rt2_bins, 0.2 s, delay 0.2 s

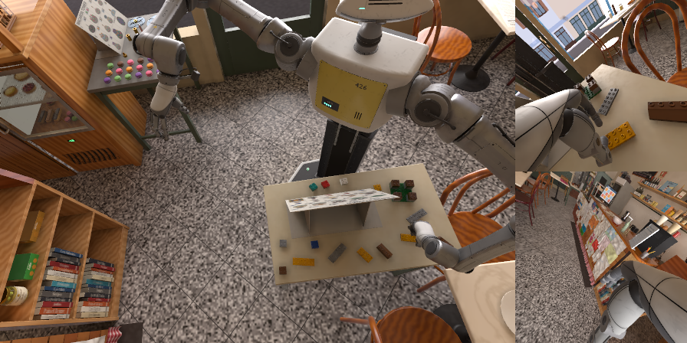R 503 -438 557, 0 0 -100, 100 0 0, 104, tips 9 -10 133, 25 112 135, 6 113 135, -11 113 131. L 211 475 49, 0 0 -100, 87 49 0, 9, tips 17 -32 122, 18 -69 124, 7 -47 81, -11 -44 71. Base. Camera 760 184 1268, -32 -34 -88, -57 81 -11

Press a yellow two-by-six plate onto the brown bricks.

0 128 128 128 128 128 128 0 128 128 128 128 128 128 128 128 128 128 128 128 128 129 118 128 128 128 231 128 128 128 128 128 128 128 128 128 128 128 128 128 128 128
